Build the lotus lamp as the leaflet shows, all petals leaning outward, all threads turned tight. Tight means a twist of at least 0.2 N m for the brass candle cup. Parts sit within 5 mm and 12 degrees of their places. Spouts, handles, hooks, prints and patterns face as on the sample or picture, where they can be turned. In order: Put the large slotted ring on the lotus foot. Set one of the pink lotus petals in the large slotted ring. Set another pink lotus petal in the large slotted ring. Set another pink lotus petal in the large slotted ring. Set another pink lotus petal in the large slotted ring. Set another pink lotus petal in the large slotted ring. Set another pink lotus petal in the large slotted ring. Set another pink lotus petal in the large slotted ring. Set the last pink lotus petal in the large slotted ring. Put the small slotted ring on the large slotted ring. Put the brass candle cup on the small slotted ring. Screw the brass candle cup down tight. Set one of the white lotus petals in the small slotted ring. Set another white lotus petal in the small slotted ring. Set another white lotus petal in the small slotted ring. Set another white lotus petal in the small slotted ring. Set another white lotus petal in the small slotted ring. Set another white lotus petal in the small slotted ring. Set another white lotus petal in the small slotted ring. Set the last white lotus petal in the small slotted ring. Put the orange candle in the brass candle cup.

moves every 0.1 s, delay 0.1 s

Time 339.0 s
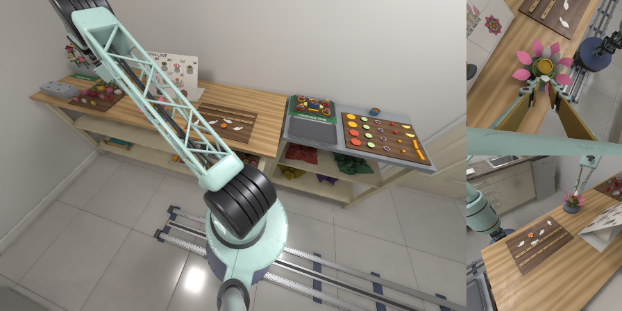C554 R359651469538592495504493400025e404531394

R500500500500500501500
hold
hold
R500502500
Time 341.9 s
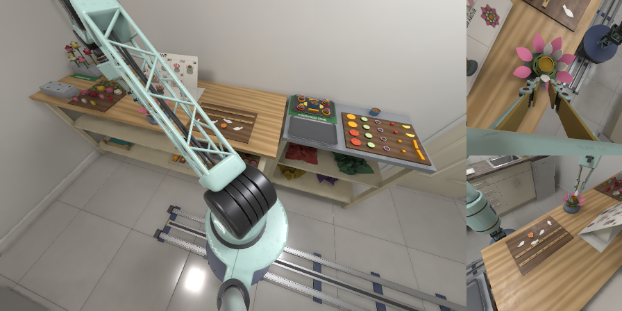C554 R358651469525597494504492400025e410523394

R500506500
R499505500
R499505500
R500504500
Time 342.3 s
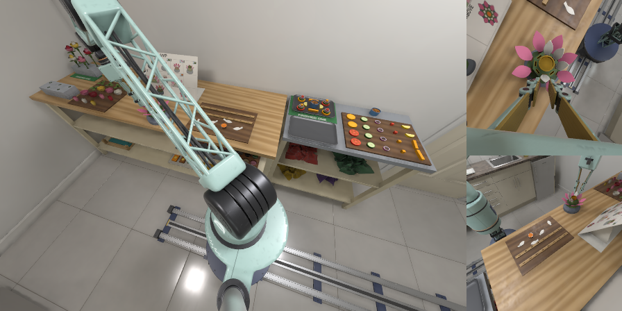C554 R358653469525597494504493400025e410524395

hold
hold
R500500500500500500500
hold
hold
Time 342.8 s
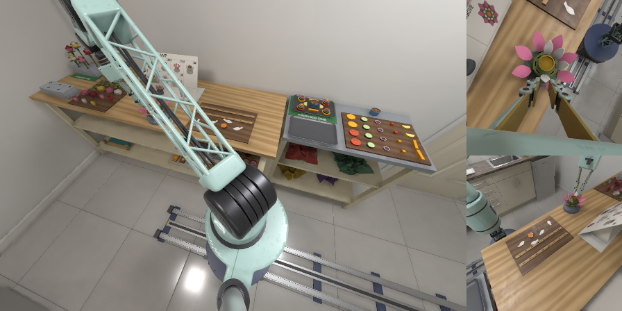C554 R358653469525597494504493400025e410524394

hold
R500500500500500500510
R500500500500500500507
hold
